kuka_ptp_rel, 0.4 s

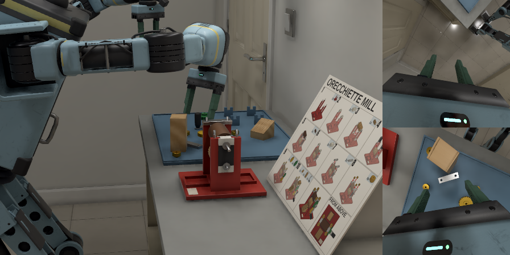R joints 119 17 -95 80 -77 104 -153, 498 -102 107, -25 -21 -94, -60 80 -2, 87. L joints 148 76 -96 115 -72 110 -22, 384 401 256, 0 1 -100, -89 -45 -1, 47. Torso joints 423. Base. Camera 279 -1715 543, 12 95 -28, 99 -12 -1

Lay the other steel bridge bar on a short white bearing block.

R: PTP_REL {A1 -3.48, A2 -1.23, A3 -1.72, A4 -0.38, A5 -2.92, A6 -2.42, A7 -2.16}
L: PTP_REL {A1 -0.03, A2 0.08, A3 -0.02, A4 0.02, A5 -0.03, A6 -0.02, A7 -0.06}
